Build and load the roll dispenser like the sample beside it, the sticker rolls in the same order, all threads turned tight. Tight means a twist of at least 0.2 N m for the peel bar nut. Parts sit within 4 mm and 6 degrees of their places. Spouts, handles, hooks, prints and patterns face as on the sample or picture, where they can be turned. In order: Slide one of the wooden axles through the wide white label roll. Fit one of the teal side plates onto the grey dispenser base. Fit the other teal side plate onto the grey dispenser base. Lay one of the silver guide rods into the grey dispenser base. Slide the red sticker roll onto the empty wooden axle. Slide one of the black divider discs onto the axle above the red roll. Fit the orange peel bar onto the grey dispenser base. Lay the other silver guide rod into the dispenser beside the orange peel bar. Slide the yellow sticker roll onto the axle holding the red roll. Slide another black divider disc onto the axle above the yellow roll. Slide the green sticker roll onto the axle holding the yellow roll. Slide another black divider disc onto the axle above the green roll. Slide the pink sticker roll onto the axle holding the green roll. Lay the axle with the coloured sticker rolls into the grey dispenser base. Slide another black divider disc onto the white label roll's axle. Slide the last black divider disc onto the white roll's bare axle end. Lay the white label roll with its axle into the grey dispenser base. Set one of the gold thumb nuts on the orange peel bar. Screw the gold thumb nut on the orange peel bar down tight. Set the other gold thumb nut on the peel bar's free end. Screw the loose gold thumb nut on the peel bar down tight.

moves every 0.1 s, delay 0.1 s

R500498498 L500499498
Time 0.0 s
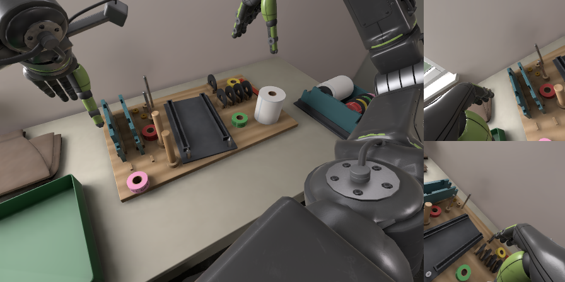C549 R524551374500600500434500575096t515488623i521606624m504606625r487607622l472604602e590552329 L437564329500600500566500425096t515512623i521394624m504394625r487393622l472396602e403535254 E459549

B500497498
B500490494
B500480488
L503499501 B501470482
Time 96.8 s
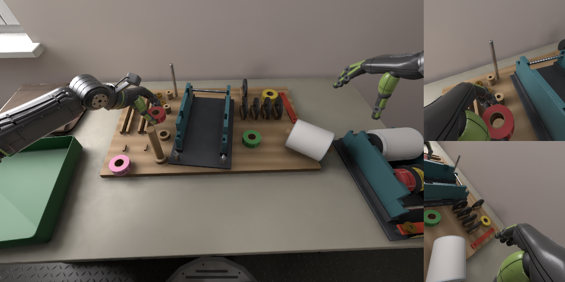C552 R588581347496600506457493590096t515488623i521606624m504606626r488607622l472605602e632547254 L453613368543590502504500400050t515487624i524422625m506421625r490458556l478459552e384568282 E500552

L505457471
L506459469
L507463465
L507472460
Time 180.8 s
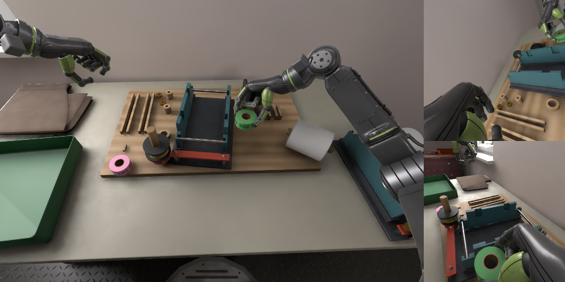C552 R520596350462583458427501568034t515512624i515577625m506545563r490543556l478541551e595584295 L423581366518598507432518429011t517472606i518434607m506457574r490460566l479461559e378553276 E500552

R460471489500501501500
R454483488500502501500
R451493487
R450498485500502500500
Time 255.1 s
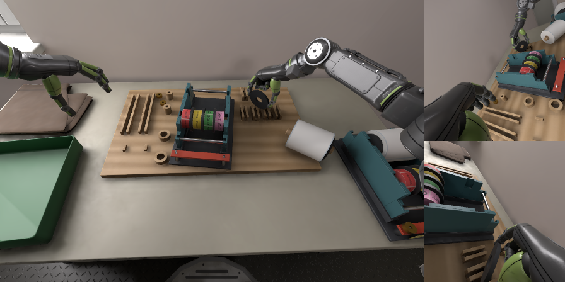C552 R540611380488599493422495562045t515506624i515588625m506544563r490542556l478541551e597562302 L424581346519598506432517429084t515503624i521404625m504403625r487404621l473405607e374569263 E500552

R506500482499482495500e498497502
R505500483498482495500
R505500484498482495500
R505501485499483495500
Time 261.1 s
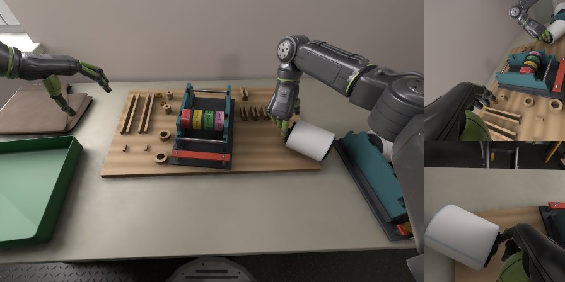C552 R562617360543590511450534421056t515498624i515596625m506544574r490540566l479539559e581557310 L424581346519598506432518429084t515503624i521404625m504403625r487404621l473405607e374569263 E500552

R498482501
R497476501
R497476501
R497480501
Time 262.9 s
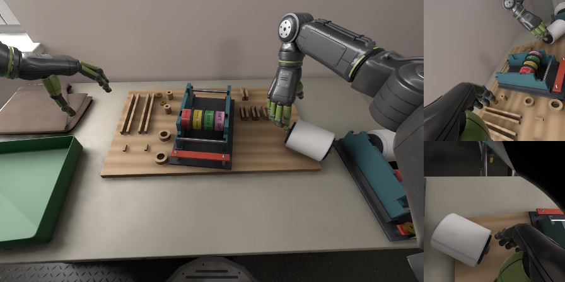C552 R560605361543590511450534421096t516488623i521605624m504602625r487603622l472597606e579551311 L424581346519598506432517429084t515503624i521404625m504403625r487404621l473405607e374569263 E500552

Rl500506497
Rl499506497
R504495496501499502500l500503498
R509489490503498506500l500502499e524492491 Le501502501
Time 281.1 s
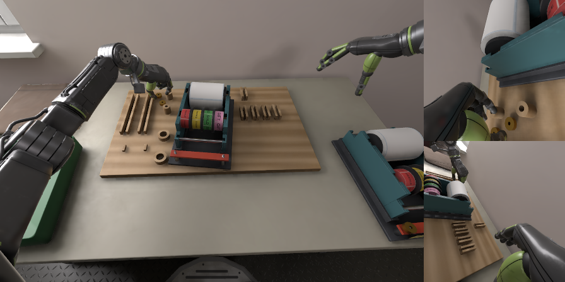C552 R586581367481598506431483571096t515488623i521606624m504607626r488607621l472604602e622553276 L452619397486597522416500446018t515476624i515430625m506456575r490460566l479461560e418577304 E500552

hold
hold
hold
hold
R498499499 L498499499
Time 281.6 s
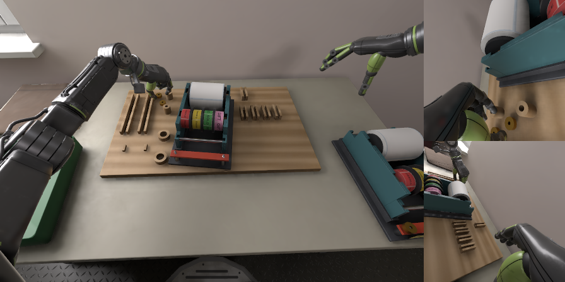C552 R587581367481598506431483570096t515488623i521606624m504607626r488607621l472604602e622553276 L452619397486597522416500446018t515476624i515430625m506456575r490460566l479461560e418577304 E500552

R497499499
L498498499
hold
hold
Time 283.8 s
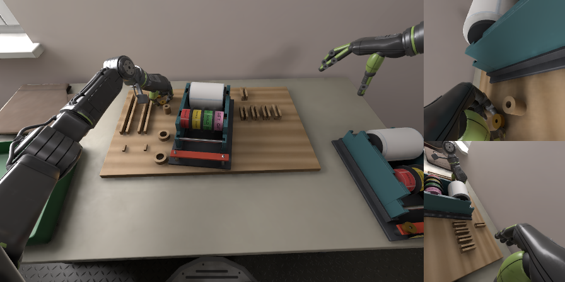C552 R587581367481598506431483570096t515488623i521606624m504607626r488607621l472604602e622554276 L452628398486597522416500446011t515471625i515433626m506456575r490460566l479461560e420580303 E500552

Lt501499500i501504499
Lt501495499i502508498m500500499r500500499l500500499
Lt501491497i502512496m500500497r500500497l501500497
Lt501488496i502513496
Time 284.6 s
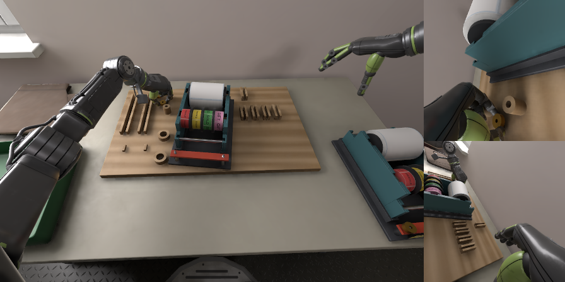C552 R587581367481598506431483570096t515488623i521606624m504607626r488607621l472604602e622554276 L452628398486597522416500446009t515470624i516435625m506456569r490460561l480461555e420580303 E500552

hold
Lm500500497r500499497l500499498
L498496498
L498489498m500500497l500499498
L500479497t501490498i501510498m500500497r499499498
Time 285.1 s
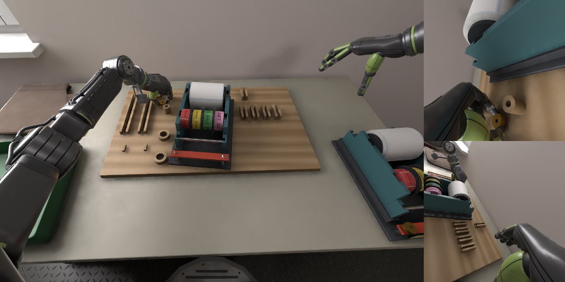C552 R587581367481598505431483570096t515488623i521606624m504607626r488607621l472604602e622554276 L451626397486597522416500446009t515470624i516435625m507456566r491459558l479460552e420580303 E500552

L501473494t501494499i500507499m500499498l500499499
L503471484500499500500t501495499i500506499m500499500r499498500l500499500e482494495
L506472470500497500500m500500502r500499501l500500501
L508473460500496500500r500500502l500500502
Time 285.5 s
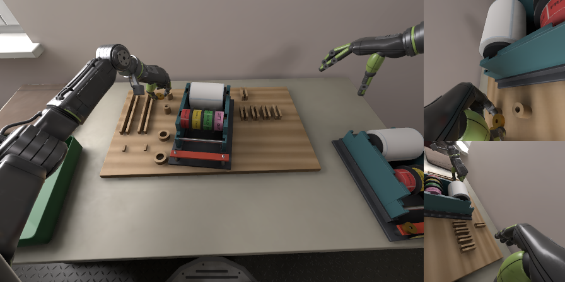C552 R587581367481598506431483570096t515488623i521606624m504607626r488607621l472604602e622554276 L453615391485596522417500444010t515470624i515435626m507455564r490458557l478459552e411578300 E500552

L509473456499496500500t501493498i501508498r500500501
L509472456499496500500t501491498i501509498l501500500
L509472456500496500500t501490497i501510497m500499499r500499498l500500499
L510472456500496499500t501489497i502511497m500499498l500499498
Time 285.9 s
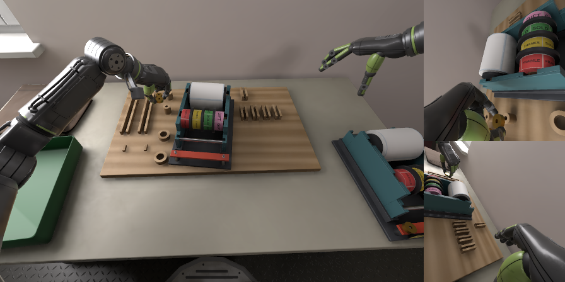C552 R587581367481598506431483570096t515488623i521606624m504607626r488607621l472604602e622554276 L457603372483596521420499439009t515470624i515435626m507456565r490458558l478459553e400579293 E500552

L510473456499496499500t501488497i502512497
L511478455499495500500
L513486453499494500500m500500499
L515501455499493500500r500499499
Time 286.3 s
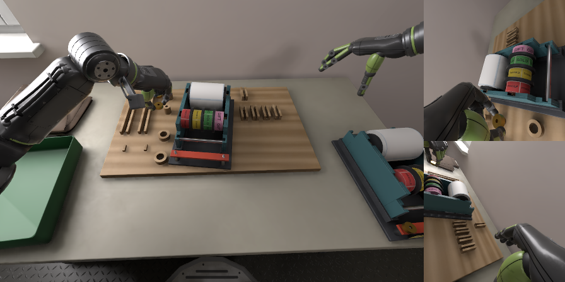C552 R587581367481598506431483570096t515488623i521606624m504607626r488607621l472604602e622554276 L463594353482596520425500434009t515470624i515435626m507455563r490457557l478458551e395577290 E500552

L517517460499493500500
L518529466500492499500
L517536472500492499500
L514533478499494500500
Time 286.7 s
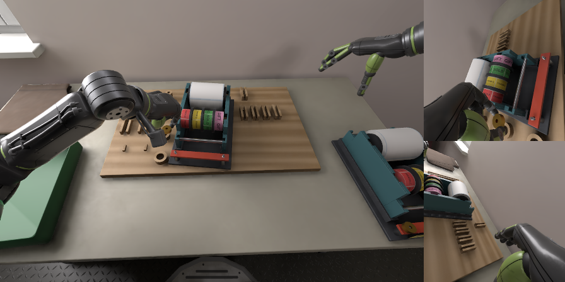C552 R587581367481598506431483570096t515488623i521606624m504607626r488607621l472604602e622554277 L470606338480596518433500425009t515470624i515435626m507455563r490457556l478458551e397585287 E500552

L509524485499496500500
L506514491500498500500t501490497i501510497e503506498
Lt501494498i501507498
Lt501495499i501505499m500500502r500501501l501501501
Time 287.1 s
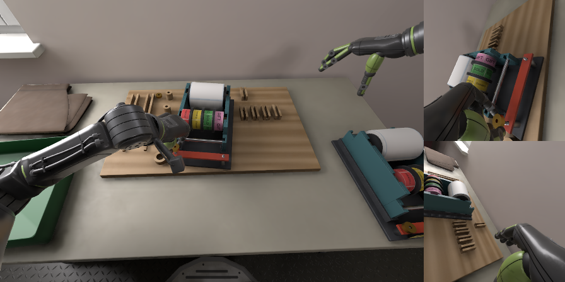C552 R587581367481598506431483570096t515488623i521606624m504607626r488607621l472604602e622554277 L474613334479596516436500423010t515470624i515435626m507455563r490457556l478458551e398589286 E500552

Lm500501503r500501502l501501502
Lr500501503
hold
L498499499
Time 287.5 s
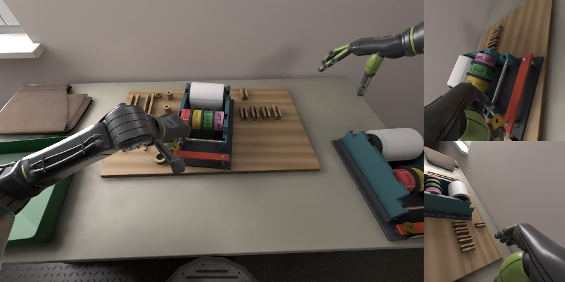C552 R587581367481598506431483570096t515488623i521606624m504607626r488607621l472604602e622554277 L474613334479596516436499423010t516470624i515435626m507456565r490458558l479459553e398589286 E500552

L497500499501499500500
L497501498502499499500
L498502498
L499503499
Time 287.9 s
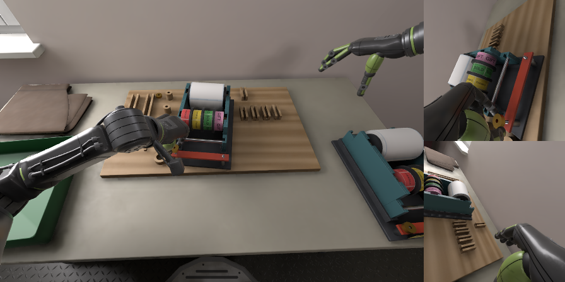C552 R587581367481598506431483570096t515488623i521606624m504607626r488607621l472604602e622554277 L473614333480596518437501422010t516470624i515435626m507456566r490458559l479459553e397589285 E500552

L499504500
L499504499
L499504499
L499504499
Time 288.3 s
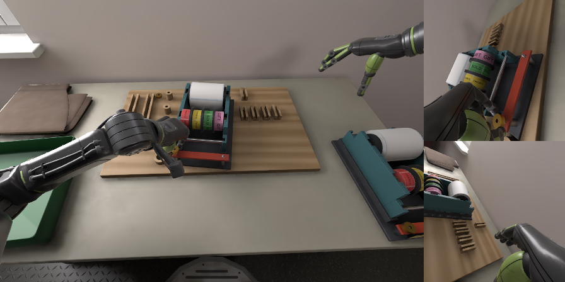C552 R587581367481598506431483570096t515488623i521606624m504607626r488607621l472604602e622554277 L473616334480596518437501422010t516470624i515435626m507456566r490458559l479459553e397590283 E500552

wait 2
Lt500495499i500505499m500500501l500500501
Lt500498500i500502500l500500501
Lt500501500i500499500m500500499l500500499
Lt500503500i500497500m500500499l500500499
Lt500505500i500495500
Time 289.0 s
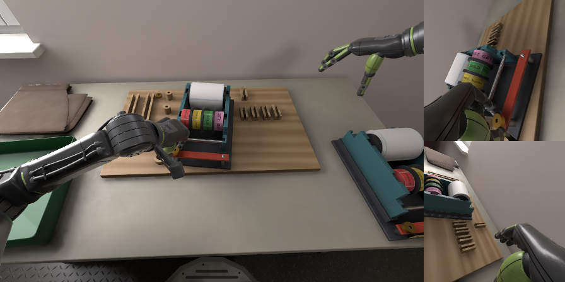C552 R587581367481598506431483570096t515488623i521606624m504607626r488607621l472604602e622554277 L473617334480596518437501422012t516472625i515433626m507456565r490458559l478459553e397591283 E500552

Li500496500
Lt500502500m500500504r500500502l501501502
Li500500499m500500506r500502503l501501504
Li500501499m499500506r500502504l500501503
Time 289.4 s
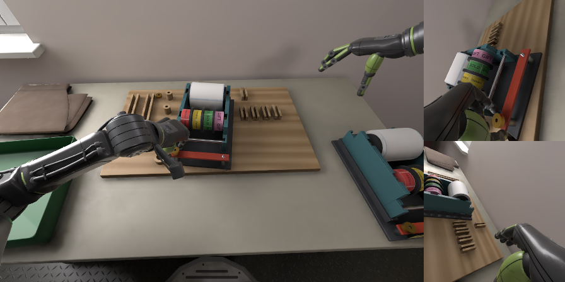C552 R587581367481598506431483570096t515488623i521606624m504607626r488607621l472604602e622554277 L473617334480596518437501422017t516475625i515430626m507456569r490458561l479460555e397591283 E500552

Lm499500505r500501504l500500503
L499499499500500499500i500501500m500500502r500500502l500500502
L499499500495500495500m500500502r500500502
L498499501490500490500r500500502l500500502
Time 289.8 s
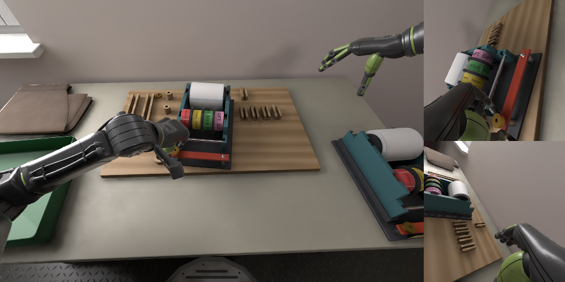C552 R587581367481598506431483570096t515488623i521606624m504607626r488607621l472604602e622554277 L473617334483597515437501422017t516475625i515431625m506457573r490460564l478460558e396590283 E500552

L497499501489500487500
L497499501489500487500m500500501
L498498500493500492500l501501501
hold
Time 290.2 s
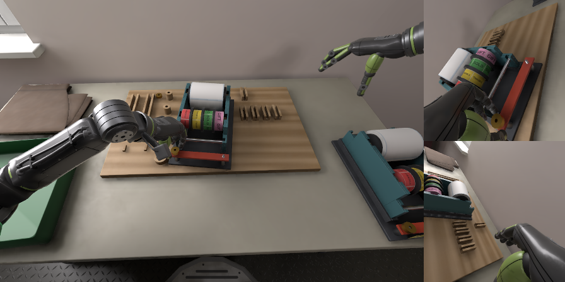C552 R587581367481598506431483570096t515488623i521606624m504607626r488607621l472604602e622554277 L473617334499600500437500422017t515475625i515431625m506457574r490460566l478461560e393590280 E500552

hold
hold
Lt500495500i500505500
hold
L499499499500500499500t500495500i500505500
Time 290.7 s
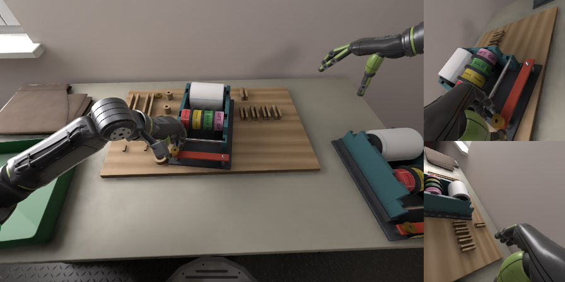C552 R587581367481598506431483570096t515488623i521606624m504607626r488607621l472604602e622554277 L473617334499600500437500422012t516472625i515434626m506457574r490460566l479461560e393590280 E500552

Lt499495500i499501500
Lt500496499i500505499l500500499
L499499499500503500500t500490497i501511497m500500498r500500498l500500498
L499499500500520501500t502485495i503517495m500500497r500500497l500500497
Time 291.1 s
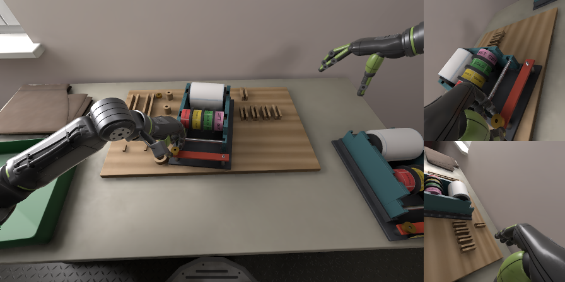C552 R587581367481598506431483570096t515488623i521606624m504607626r488607621l472604602e622554277 L473617334500600500437500423010t515470625i515434626m506457574r490460566l479461559e393590280 E500552

L499499500500539501500t501484495i503518494m500500497l501500497
L499499500500548500500t501483495i503518494m500500497r500500497
L499499499500550499500m500500497r500500497l501499497
L499498499500550499500m500500497
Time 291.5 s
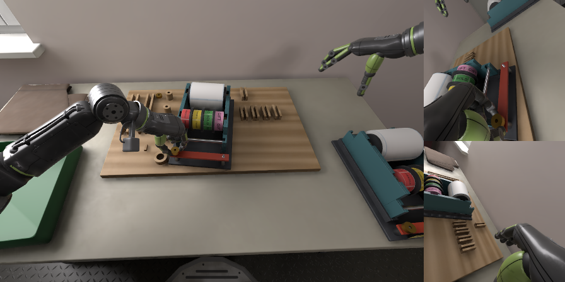C552 R587581367481598506431483570096t515488623i521606624m504607626r488607621l472604602e622554277 L473617334499600500403499478008t516470624i515436625m506456570r490460562l479461556e394585284 E500552

L499498499500546499500m500500497r500500497l500500498
L499498499500530500500m500500497r500500497l500500498
hold
Lm500500497r499499498l500499498
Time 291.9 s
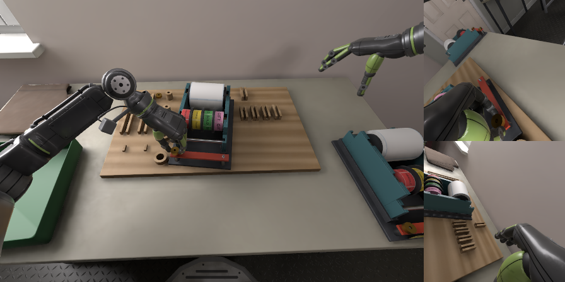C552 R587581367481598505431483570096t515488623i521606624m504607626r488607621l472604602e622554276 L473617333499600500402499522008t516470624i515436625m507456566r491460559l479460553e399584290 E500552

L499498499
Lt500487496i502514496r500499499
Lt500496499i501505499m500500501r501500500l500500501
Lt500501500i500499500m500500502r501501501l500501501
Lt500503500i500497500r500501501
Lt500503500i500497500
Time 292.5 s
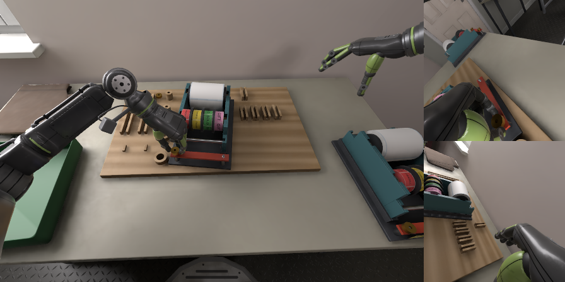C552 R587581367481598506431483570096t515488623i521606624m504607626r488607621l472604602e622554276 L473617334499600500402499522011t516472625i515434626m507456566r491460558l479460553e400584290 E500552

hold
Lt500502500m500500502r500500502l501500501
Lm500500505r500500503l500500503
L499499499501501499500m500500506r500501503
L496499498507501498500r500500502
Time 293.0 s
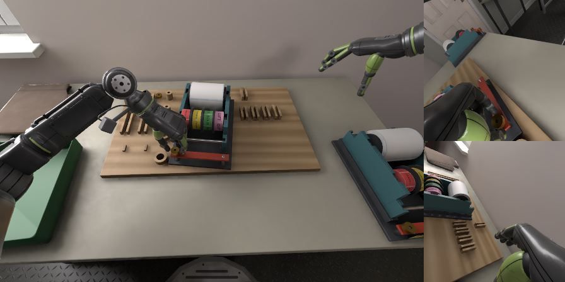C552 R587581367481598506431483570096t515488623i521606624m504607626r488607621l472604602e622554276 L473616334499600500402499522015t515474624i515431626m507457569r491460561l479461555e400584290 E500552

L492499497512500497500r500500502l500500502
L486500494509500498500m500500502r500500502
L485500490
L506500488i501506499r500500502l500500502
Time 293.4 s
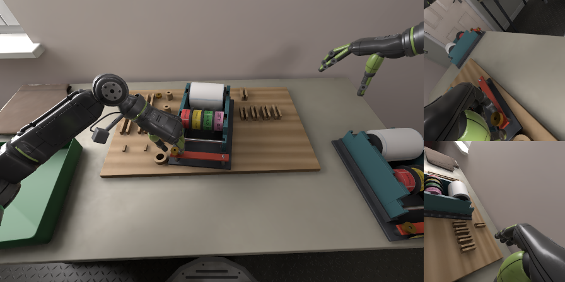C552 R587581367481598506431483570096t515488623i521606624m504607626r488607621l472604602e622554277 L469616333503599512403500523018t515474624i514425626m507457573r491461563l478461557e393584284 E500552

L527500490i501509499
L521500501r499499502l501500502
L503499512i500501500
L503499515t496496499i500499500
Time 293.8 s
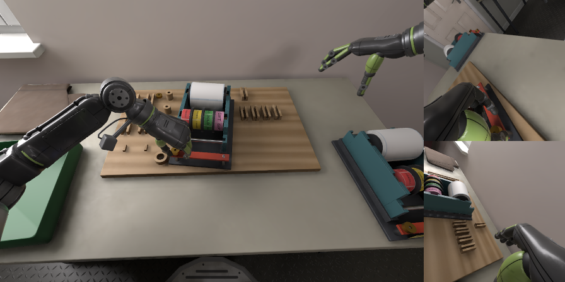C552 R587581367481598506431483570096t515488623i521606624m504607626r488607621l472604602e622554277 L476617330502599512403499523018t519478625i515433625m507457574r490460565l478461559e397586287 E500552

L508499514t493495499
L492499512t493492499
L472499509t495490498
L478499498t499495499
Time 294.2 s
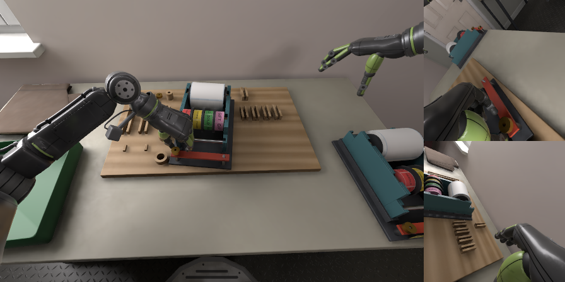C552 R587582367481598505431483570096t515488623i521606624m504607626r488607621l472604602e622554276 L475616336502599512403499523017t514477625i516432625m507457574r490460566l479461559e399585289 E500552

L495499486t501500500
L495500482t502502501
L490500484i501506499
L507500486i501509498
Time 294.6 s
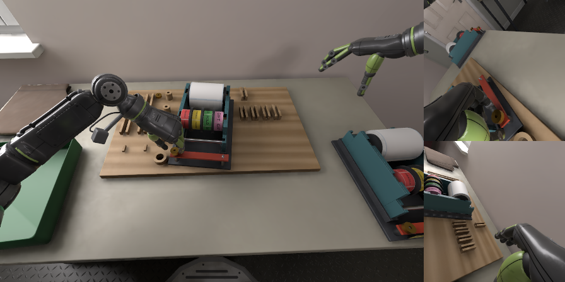C552 R587581367481598506431483570096t515488623i521606624m504607626r488607621l472604602e622554276 L469616333503599512403500522018t514474624i514425626m507457574r490460566l479461559e393585284 E500552

L527500490i501510498
L521499501
L503499512i500499501
L504499515
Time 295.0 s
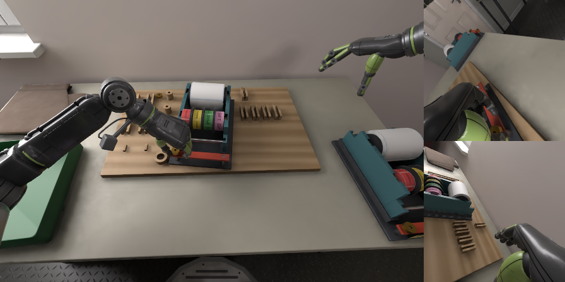C552 R587581367481598506431483570096t515488623i521606624m504607626r488607621l472604602e623554277 L476617331502599512403499522019t517479625i515434624m507457574r490460566l479461559e397586287 E500552

L509499514t495494499
L492499512t495491498i500499500
L471499508t497489498
L477498497t500496499
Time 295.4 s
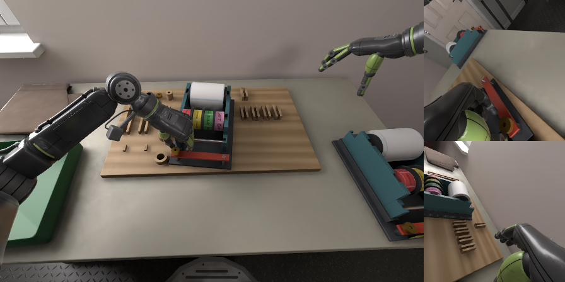C552 R587582367481598505431483570096t515488623i521606624m504607626r488607621l472604602e622554276 L473617337502599512403499523015t514474624i515432625m507457574r490460566l479461559e397585287 E500552

L495499486t501501500
L495500482500500500500i501505499
L490499484i501507499
L508499487t501501501i501509499
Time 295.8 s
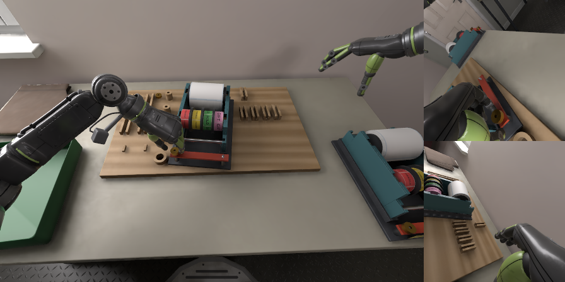C552 R587581367481598506431483570096t515488623i521606624m504607626r488607621l472604602e622554276 L469616333503599512402500522018t514474624i514425626m507457574r490460566l479461559e393585283 E500552

L527500490i501511499
L521499501i501505499
L503499512i500499500
L504499515t496496499
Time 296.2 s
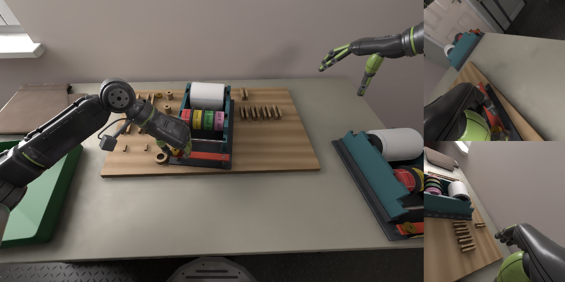C552 R587581367481598506431483570096t515488623i521606624m504607626r488607621l472604602e622554277 L476617331502599512402499522017t520478625i516435625m507457574r490460566l479461559e398586287 E500552

L509499513t494495498
L492499512t494492498
L472499509t496489498e486493493
L478499497t499495499
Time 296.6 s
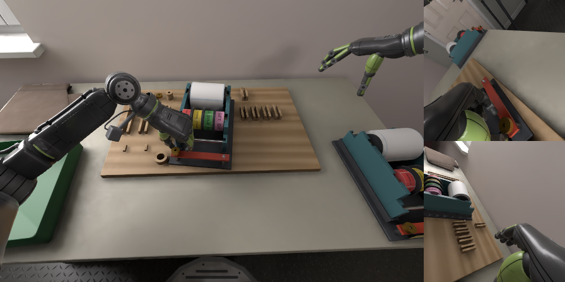C552 R587582367481598505431483570096t515488623i521606624m504607626r488607621l472604602e622554276 L475617336502599512403500522017t514477624i515433625m507457574r490460566l479461559e400586289 E500552

L495499486t501500500
L495500483t502502501
L490500484
L507500486i502508499
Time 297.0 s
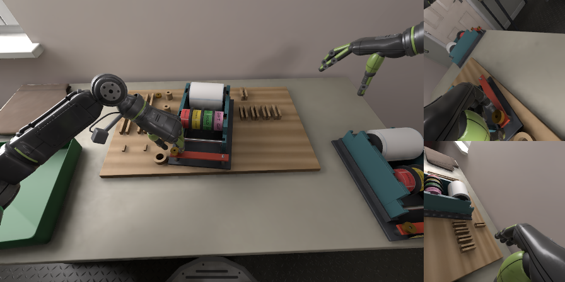C552 R587581367481598506431483570096t515488623i521606624m504607626r488607621l472604602e622554276 L469616333503599512402500522018t514474624i514425626m507457574r490460566l479461559e393585284 E500552

L527500490i501510499
L521499501
L501499511499500500500i499500500
L492499512494500501500t497495499i500498500
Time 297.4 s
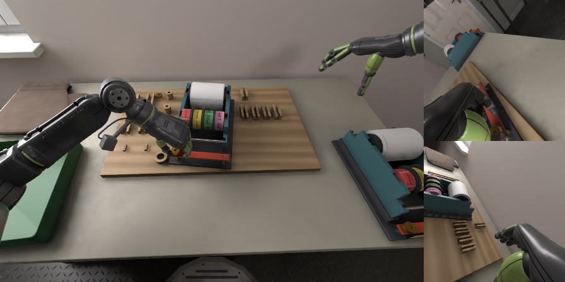C552 R587581367481598506431483570096t515488623i521606624m504607626r488607621l472604602e622554277 L475616331502599512402499522018t519478625i515434625m507457574r490460566l479461559e397586287 E500552

L491499508489500502500t495495499
L495499503491500502500
Lt499499500
Lt501501500
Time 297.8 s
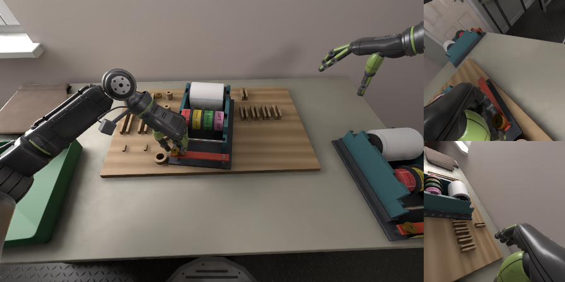C552 R587581367481598505431483570096t515488623i521606624m504607626r488607621l472604602e622554276 L473617334500600500402500522014t514474624i515432625m507457574r490460566l479461559e400585290 E500552

L498499499t501501500
L497499499501500500500
L495500499507500498500
L491501498512500497500
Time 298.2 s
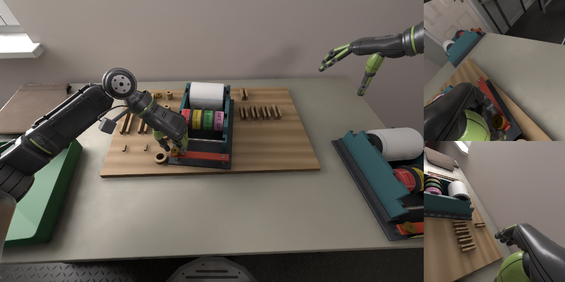C552 R587581367481598506431483570096t515488623i521606624m504607626r488607621l472604602e622554276 L472616334500600502402499522015t515474624i515432625m507457574r490460566l479461559e398585288 E500552

L485500494509500498500
L485500490i500502500
L506500488i500507499
L527500490500500500500i501510499
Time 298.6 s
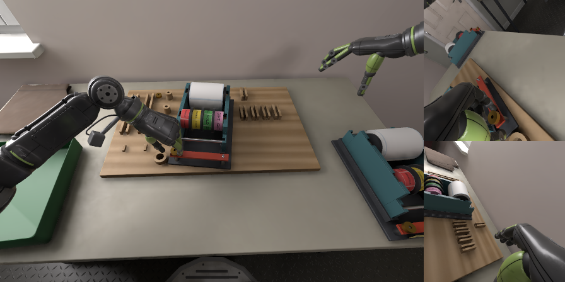C552 R587581367481598506431483570096t515488623i521606624m504607626r488607621l472604602e622554277 L468617331502599512402499522018t515474624i515426626m507457574r490460566l479461559e393585284 E500552

L521499501i500505499
L503499512i500501500
L503499515i500499500
L508499514t495496499
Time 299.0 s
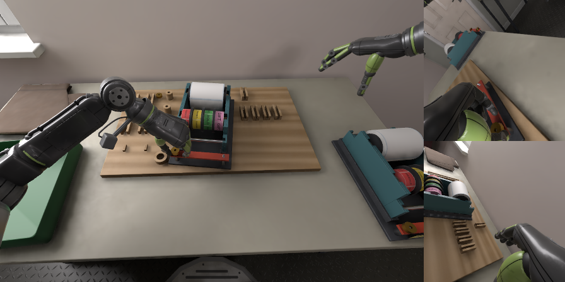C552 R587581367481598506431483570096t515488623i521606624m504607626r488607621l472604602e622554277 L475617333502599512402499522018t519478625i515433625m507457574r490460566l479461559e399586288 E500552

L491499512t494493499i500499500
L472499509t496490498
L478499497t499496499
L495499486t501500500e491498493
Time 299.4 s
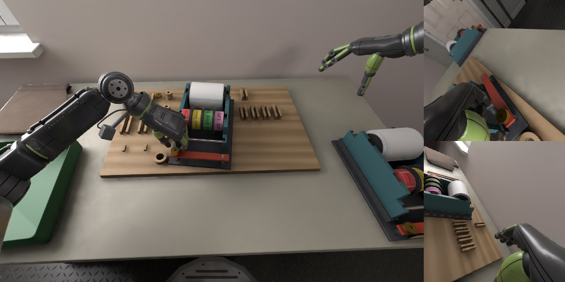C552 R587581367481598505431483570096t515488623i521606624m504607626r488607621l472604602e622554276 L471617337502599512402500522015t513474624i515431625m507457574r490460566l479461559e397585287 E500552

L495500482i501505500e489497491
L489499484t501502501i501507500
L507500486i502510499
L527500490i502512498
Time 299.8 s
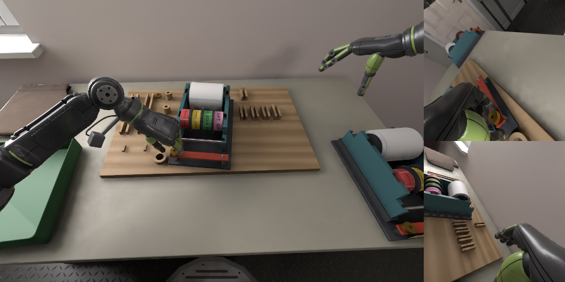C552 R587581367481598506431483570096t515488623i521606624m504607626r488607621l472604602e622554277 L468617331502599513402500522018t514474624i514426626m507457574r490460566l479461559e393585284 E500552

L521499501i501506499
L503499512i500499500
L503499515
L508499514t495495499i499497500
